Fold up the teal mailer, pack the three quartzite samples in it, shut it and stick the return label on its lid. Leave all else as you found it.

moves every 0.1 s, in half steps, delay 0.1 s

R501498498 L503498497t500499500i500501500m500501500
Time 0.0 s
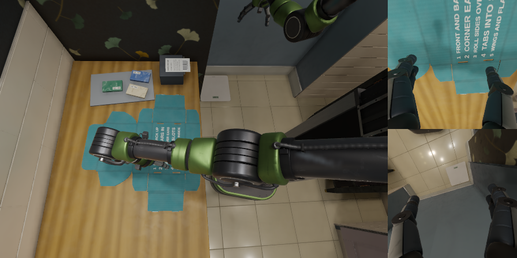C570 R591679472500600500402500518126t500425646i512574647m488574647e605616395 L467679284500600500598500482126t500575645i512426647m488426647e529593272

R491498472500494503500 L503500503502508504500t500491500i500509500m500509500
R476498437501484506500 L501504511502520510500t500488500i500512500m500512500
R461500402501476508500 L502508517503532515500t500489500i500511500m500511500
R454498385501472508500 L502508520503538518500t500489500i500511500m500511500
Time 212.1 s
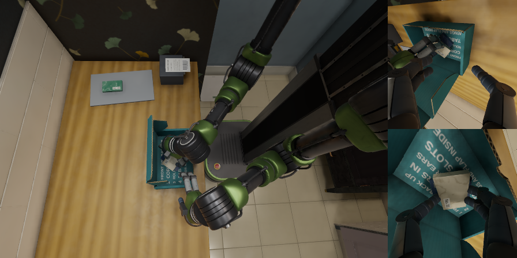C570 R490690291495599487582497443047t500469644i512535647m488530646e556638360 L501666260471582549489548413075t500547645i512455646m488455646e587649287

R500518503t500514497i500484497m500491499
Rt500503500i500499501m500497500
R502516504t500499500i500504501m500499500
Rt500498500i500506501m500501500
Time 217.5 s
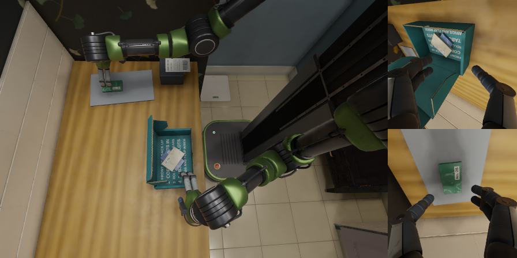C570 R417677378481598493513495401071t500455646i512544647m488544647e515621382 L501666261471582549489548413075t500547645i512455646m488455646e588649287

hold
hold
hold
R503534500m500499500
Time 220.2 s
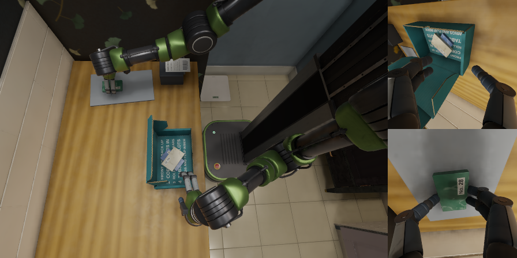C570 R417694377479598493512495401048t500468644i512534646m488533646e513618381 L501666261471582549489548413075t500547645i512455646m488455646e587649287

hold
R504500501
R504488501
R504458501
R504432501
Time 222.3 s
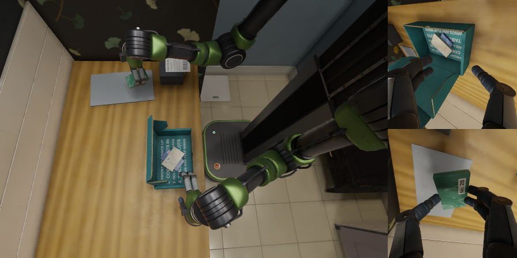C570 R458668369489599491551498414046t500469644i512535647m488530646e548642385 L501666261471582549489548413075t500547645i512455646m488455646e587649287

R623496435498476499500
R622498432498476499500
R621500431498476499500
R621500431498476499500
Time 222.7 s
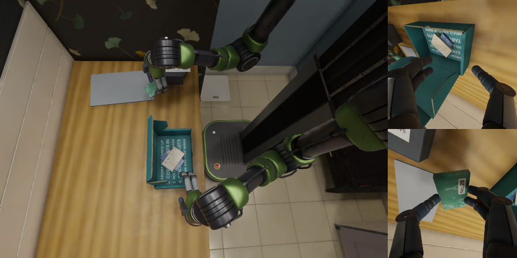C570 R476668359490599490561498421046t500469644i512535647m488530646e563647387 L501666261471582549489548413075t500547645i512455646m488455646e587649287

R621500431498476499500
R621500431500474500500
R606500421500476500500
R577500405498480499500
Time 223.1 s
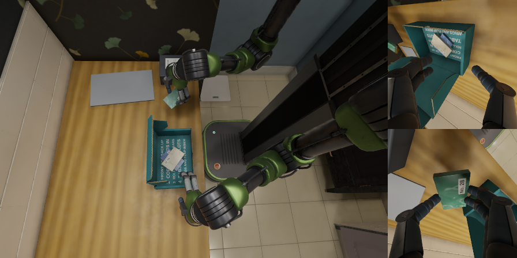C570 R496668347491599489572499431046t500469644i512535647m488530646e574648391 L501666261471582549489548413075t500547645i512455646m488455646e587649287

R546502386500486497500
R522504371500488497500
R512504365498490499500
R508502363498490499500t500518496i500480495
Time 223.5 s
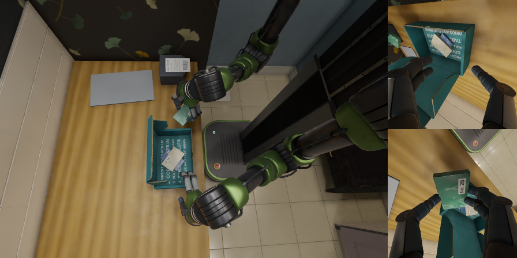C570 R502669327493599488577498436046t500469644i512535647m488530646e570647383 L501666261471582549489548413075t500547645i512455646m488455646e587649287

R499506368498490499500
R480514373500490500500
R458524384497492500500
R442534391496492502500m500489498
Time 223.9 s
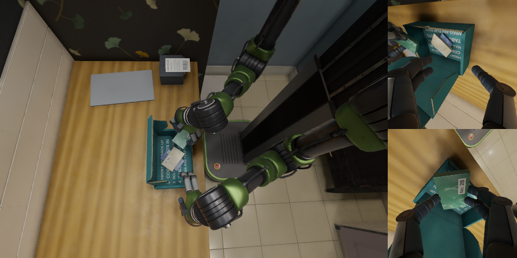C570 R499671304494599488581498441047t500469645i512535647m488530646e562643369 L501666260471582549489548413075t500547645i512455646m488455646e587649287

R443554412492494504500t500517496
R455584441486496504500i500481495
R473592470486498504500
R489572491489500504500
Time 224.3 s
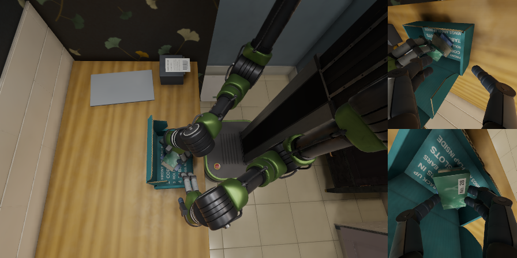C570 R491683292493598483582496443047t500469645i512535647m488530646e558639362 L501666260471582549489548413075t500547645i512455646m488455646e587649287

R497544500
R500524503
R500514503t500508498i500491498m500495499
Rt500499500i500501501m500499500
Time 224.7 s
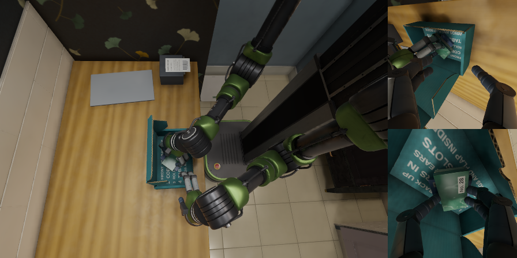C570 R490688291492598480582495443047t500469645i512534646m488530646e558640363 L501666261471582549489548413075t500547645i512455646m488455646e587649287

Rt500499500i500502501m500501500
Rt500498500i500504501m500503500
hold
Rt500499500m500503501
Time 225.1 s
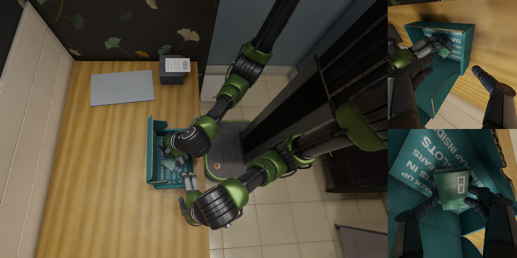C570 R490689291492598479582495443051t500466645i512538647m488531645e558640363 L501666261471582549489548413075t500547645i512455646m488455646e587649287

Rt500495500i500502500m500508502
Ri500500499m500510502
Rm500511503
Ri500499500m500508502
Rt500497500i500502500m500502500
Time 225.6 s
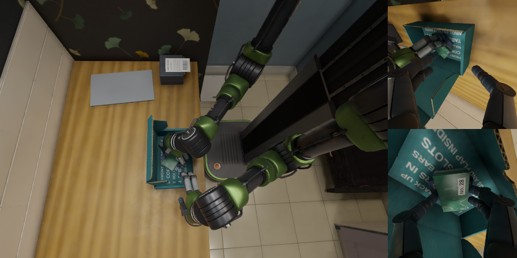C570 R490690291492598480582495443060t500462645i512538646m488540647e558640363 L501666260471582549489548413075t500547645i512455646m488455646e587649287

Rm500499499
Rt500498501m500498499
hold
hold
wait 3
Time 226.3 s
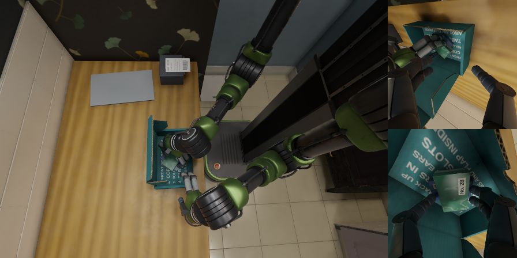C570 R490690291492598480582496443064t500459646i512540646m488540647e558640363 L501666260471582549489548413075t500547645i512455646m488455646e587649287

hold
R502486504
R502470504
R507438508504500498500
R516412515511500496500
R534414538511502496500
